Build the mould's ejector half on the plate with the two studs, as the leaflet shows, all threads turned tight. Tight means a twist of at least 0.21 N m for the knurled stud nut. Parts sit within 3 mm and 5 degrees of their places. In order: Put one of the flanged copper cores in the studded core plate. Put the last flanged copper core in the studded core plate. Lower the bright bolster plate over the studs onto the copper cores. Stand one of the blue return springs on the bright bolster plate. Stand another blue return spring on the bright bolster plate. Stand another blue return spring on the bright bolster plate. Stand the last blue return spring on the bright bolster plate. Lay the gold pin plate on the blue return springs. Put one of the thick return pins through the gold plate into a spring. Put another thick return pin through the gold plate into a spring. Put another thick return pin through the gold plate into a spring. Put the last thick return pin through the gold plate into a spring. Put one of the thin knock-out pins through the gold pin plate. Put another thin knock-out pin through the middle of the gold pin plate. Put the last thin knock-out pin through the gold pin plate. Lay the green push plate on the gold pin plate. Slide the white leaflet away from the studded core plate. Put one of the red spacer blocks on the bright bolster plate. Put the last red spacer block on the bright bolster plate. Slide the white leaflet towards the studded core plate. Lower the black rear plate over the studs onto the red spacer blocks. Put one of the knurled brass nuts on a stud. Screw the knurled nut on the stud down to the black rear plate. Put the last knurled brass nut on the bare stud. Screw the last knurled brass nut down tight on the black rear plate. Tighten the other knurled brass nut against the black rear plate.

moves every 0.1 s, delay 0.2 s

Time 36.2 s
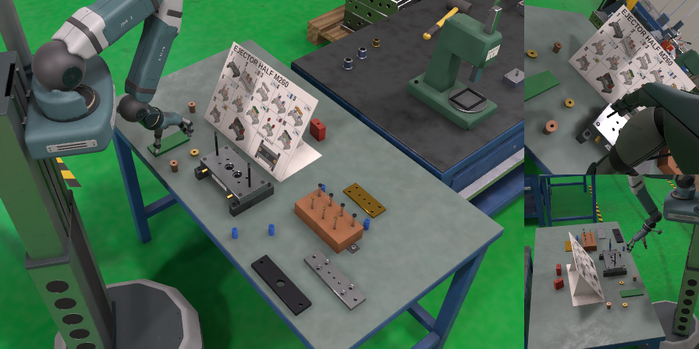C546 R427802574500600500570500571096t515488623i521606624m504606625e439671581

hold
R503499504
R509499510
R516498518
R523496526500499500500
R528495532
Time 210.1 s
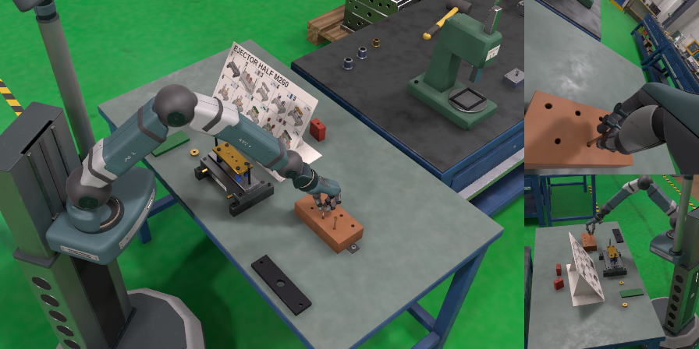C546 R540826530500600500599500514002t515538626i524554626m507556626e446716512

R500467500
R499459500
R496460504500499500500
R492466510500498500500
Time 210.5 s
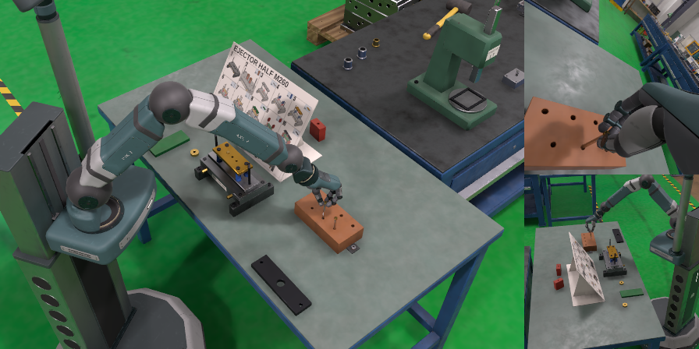C546 R540819530500600500599500514003t515539625i524556626m507557625e443713512

R485476518500496500500
R479483524500495500500
R472487530500493500500
R467487535500492500500
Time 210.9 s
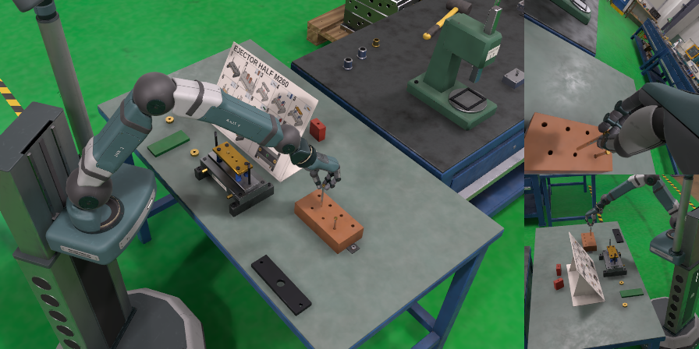C546 R537805534500600500598500517003t515539625i524556626m507557625e435707512

R463486537500492500500
R461486536500492500500
R459486534500491500500
R458486533500491500500
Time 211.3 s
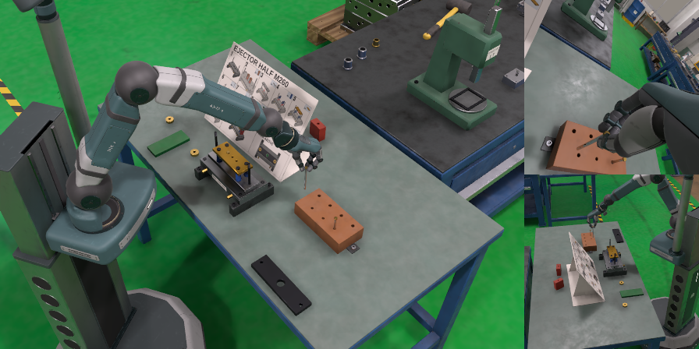C546 R524799547501600500596499528003t515539625i524556626m507557625e425701515

R456485531500491500500
R455485529500491501500
R454484527500491501500
R454485526500491500500
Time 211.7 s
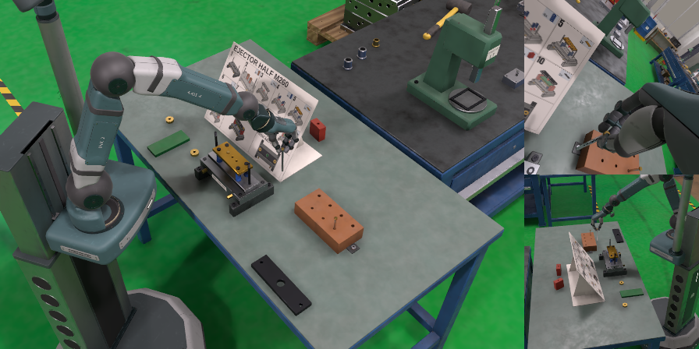C546 R507793560502600500592499540003t515539625i524556626m507557625e412696515

R452485524501491500500
R452485521500491501500
R457487517500491501500
R464493513500493500500
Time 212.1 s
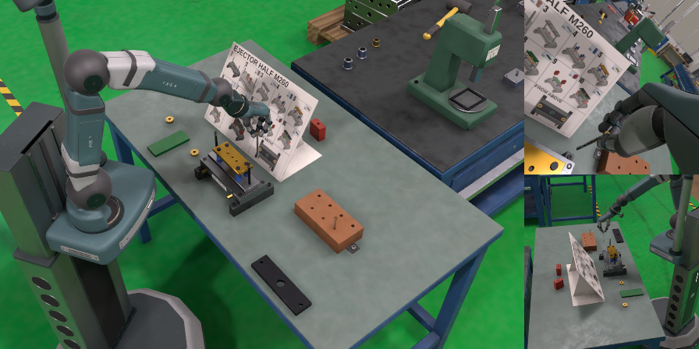C546 R489787569502600501586498552003t515539625i524556626m507557625e399692511

R474506509500495501500
R483518506500497501500
R492523504
R497521503
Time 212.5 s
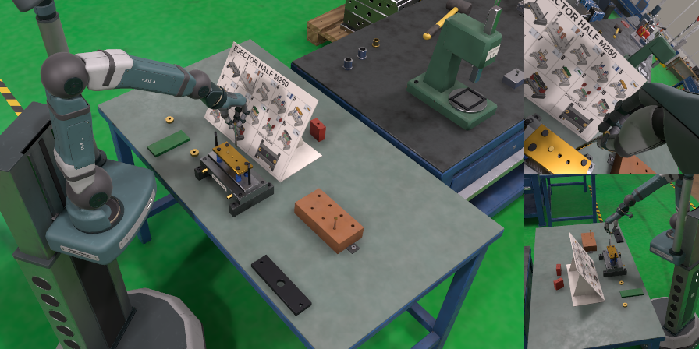C546 R474785574502600501580498560003t515539625i524556626m507557625e390691507

R499512501
R499505500
hold
hold
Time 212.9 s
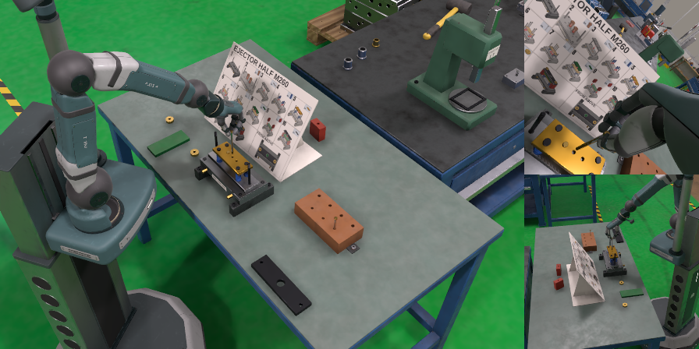C546 R472793575501600501579499561003t515539625i524556626m507557625e393691509

hold
R500502499
R499505498
R499508498
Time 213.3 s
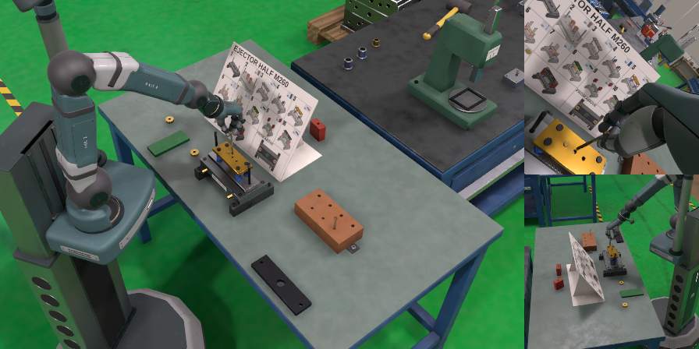C546 R472793575501600501579499561003t515539625i524556626m507557625e393691509

R500507499
R500505499
hold
hold
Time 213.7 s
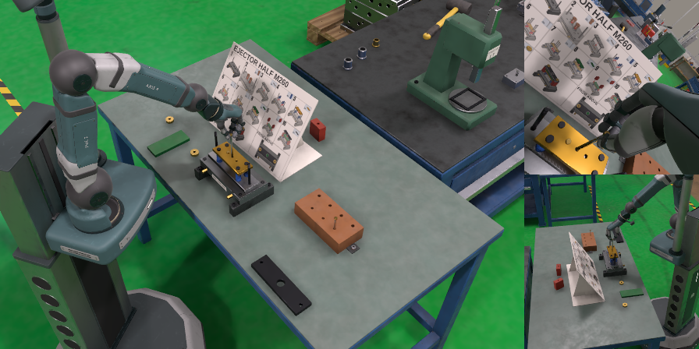C546 R471796575501600501579499561003t515539625i524556626m507557625e394691510

hold
R500505500
R500510500
R500514500
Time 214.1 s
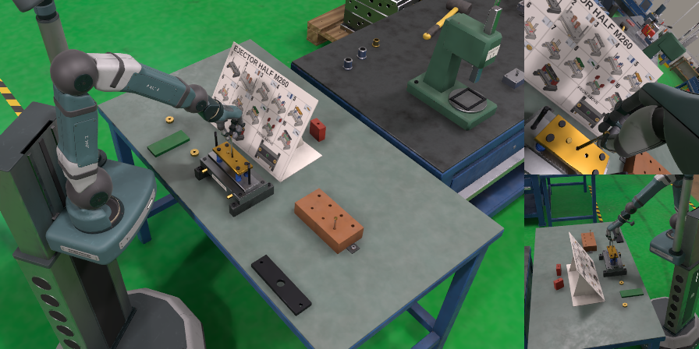C546 R472796574501600501579499561003t515539625i524556626m507557625e394691510

R500515500
R499518500500499500500
R500521500
R500523500
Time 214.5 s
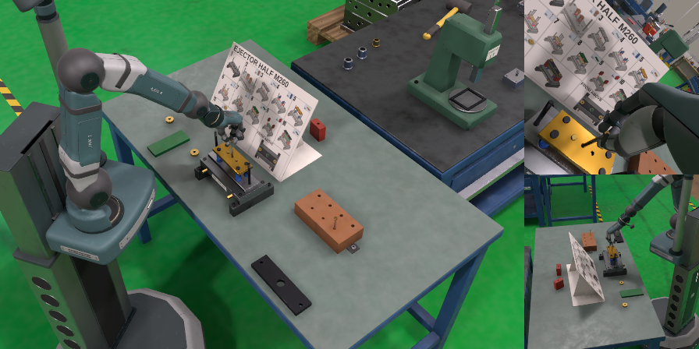C546 R471802574501600501579499561003t515539625i524556626m507557625e397692513

R500523500500500500500
R500521500
R500519500
R500512500t500501500m500499500
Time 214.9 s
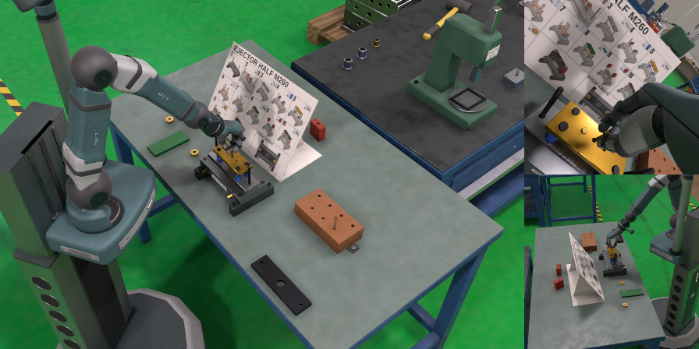C546 R471812575501600500579499562003t515539625i524556626m507557625e403693517

Rt500499500i500501500m500501500
Rt500497500i500504500m500503500
Rt500495500i500506500m500506500
Rt500494500
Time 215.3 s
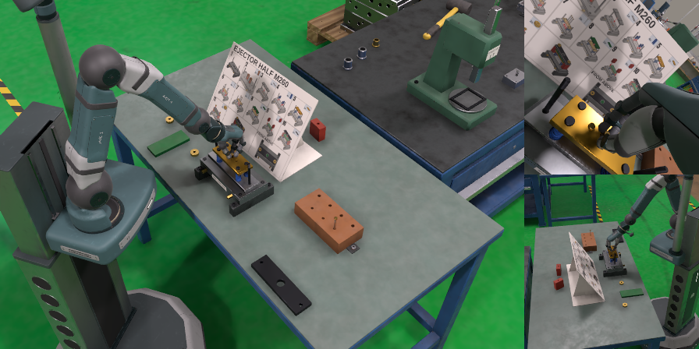C546 R471816575501600500579499562004t515538625i524557626m507558626e407695520

Rt500496500i500502500m500501500
Rt500499500
Ri500499500
hold
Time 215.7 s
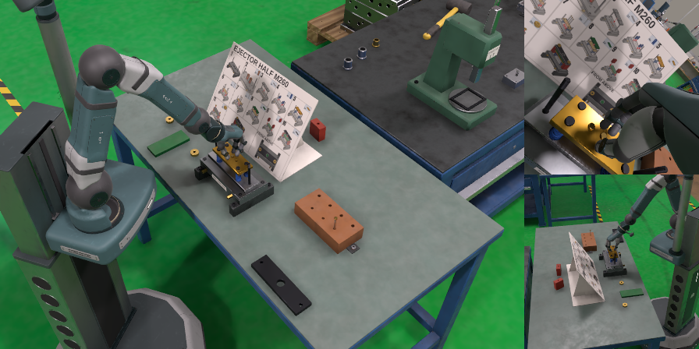C546 R471816575501600500579499562015t515532625i524562626m507562625e407695520

hold
R500494499
R501488499
R505481498500501500500
R512478497500503500500t500498500i500502500m500501500
R523484494500505500500
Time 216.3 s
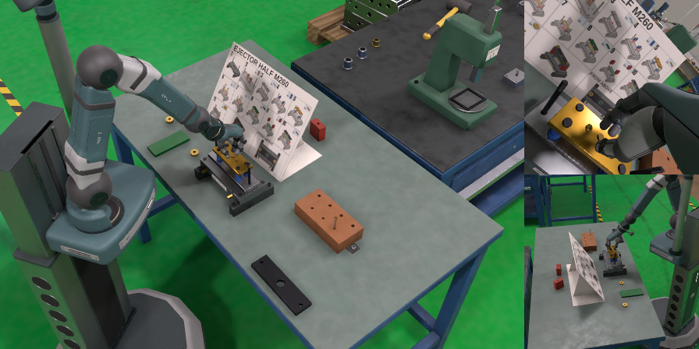C546 R472813574501600500579499562013t515533625i524561626m507561625e405694519

R532494491500506500500
R542501486500508500500
R549503481500510500500
R551503477500510500500
